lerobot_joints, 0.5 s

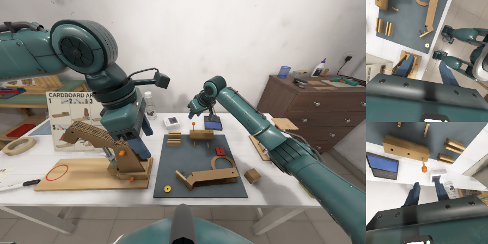R joints 64 16 -48 81 49 -88 14, 612 -56 168, 42 26 -87, -52 85 0, 37. L joints 115 43 -87 125 116 -84 0, 327 91 286, 4 -20 -98, -99 -12 -2, 65. Torso joints 323. Base. Head 0 38. Camera 116 0 513, 79 0 -62, 0 -100 0
{"right_j1.pos": 63.9, "right_j2.pos": 16.1, "right_j3.pos": -47.9, "right_j4.pos": 81.2, "right_j5.pos": 48.6, "right_j6.pos": -87.5, "right_j7.pos": 14.2, "right_grip.pos": 33, "left_j1.pos": 114.9, "left_j2.pos": 43.3, "left_j3.pos": -86.9, "left_j4.pos": 124.9, "left_j5.pos": 115.6, "left_j6.pos": -83.9, "left_j7.pos": 0.2, "left_grip.pos": 59, "t1.pos": 322.8, "forward.pos": 0.0, "left.pos": 0.0, "turn_left.pos": 0.0, "pan.pos": 0.0, "tilt.pos": 38.0}

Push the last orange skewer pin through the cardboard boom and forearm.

{"right_j1.pos": 61.3, "right_j2.pos": 16.0, "right_j3.pos": -48.8, "right_j4.pos": 80.3, "right_j5.pos": 47.0, "right_j6.pos": -84.4, "right_j7.pos": 13.6, "right_grip.pos": 33, "left_j1.pos": 114.9, "left_j2.pos": 43.3, "left_j3.pos": -86.8, "left_j4.pos": 124.9, "left_j5.pos": 115.6, "left_j6.pos": -83.9, "left_j7.pos": 0.2, "left_grip.pos": 59, "t1.pos": 322.8, "forward.pos": 0.0, "left.pos": 0.0, "turn_left.pos": 0.0, "pan.pos": 0.1, "tilt.pos": 38.0}
